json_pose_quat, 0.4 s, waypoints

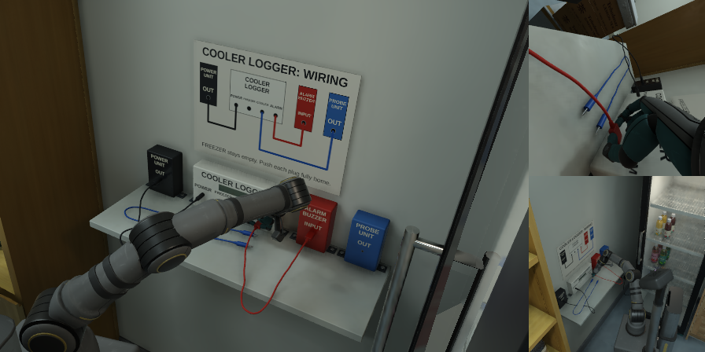R 473 -289 44, 44 -9 -89, 23 97 1, 6, tips 14 26 90, 15 51 92, 6 38 52. Base. Camera -459 -454 746, 85 15 -51, 21 -97 7
{"arm": {"position": [0.473, -0.289, 0.044], "rotation": [0.232, 0.116, 0.965, -0.021], "gripper": 0.006, "thumb": [0.014, 0.026, 0.090], "index": [0.015, 0.051, 0.092], "middle": [0.006, 0.038, 0.052]}, "base": [0.000, 0.000, 0.000]}

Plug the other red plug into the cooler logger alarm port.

{"arm": {"position": [0.479, -0.290, 0.045], "rotation": [0.234, 0.135, 0.963, -0.002], "gripper": 0.000, "thumb": [0.015, 0.031, 0.088], "index": [0.016, 0.046, 0.090], "middle": [0.006, 0.038, 0.053]}}
